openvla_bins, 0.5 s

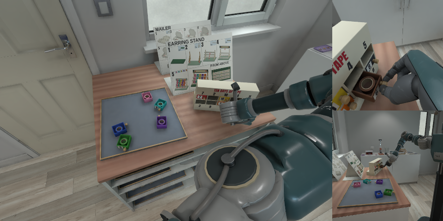R 350 9 708, 8 4 100, 99 9 -8, 0, tips 15 37 124, 16 57 125, 6 45 63, -10 43 56, -22 42 50. Base. Head -50 48. Camera 1420, 0 -67 -74

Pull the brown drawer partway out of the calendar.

127 130 126 128 128 128 0 126 112 136 125 143 136 128 128 128 128 128 128 128 128 128 128 128 128 128 128
